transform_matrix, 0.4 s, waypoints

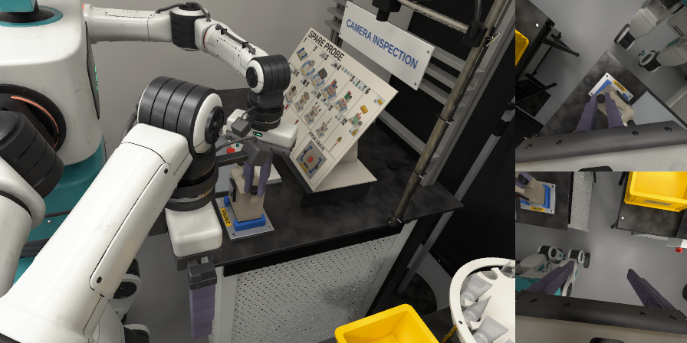R 230 -349 224, 0 0 -100, 0 -100 0, 128. L 423 -111 143, 0 0 -100, -75 66 0, 18. Base. Camera 179 -633 653, 33 70 -63, 93 -35 9
right matrix: 1.000 0.000 0.001 0.230 0.000 -1.000 0.002 -0.349 0.001 -0.002 -1.000 0.224; gripper: 0.128
left matrix: -0.664 -0.748 -0.001 0.423 -0.748 0.664 -0.001 -0.111 0.001 0.000 -1.000 0.143; gripper: 0.018
base: 0.000 0.000 0.000

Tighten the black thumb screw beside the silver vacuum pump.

right matrix: 1.000 0.000 0.000 0.230 0.000 -1.000 0.002 -0.350 0.000 -0.002 -1.000 0.224
left matrix: -1.000 0.023 0.000 0.423 0.023 1.000 0.001 -0.111 0.000 0.001 -1.000 0.143; gripper: 0.008
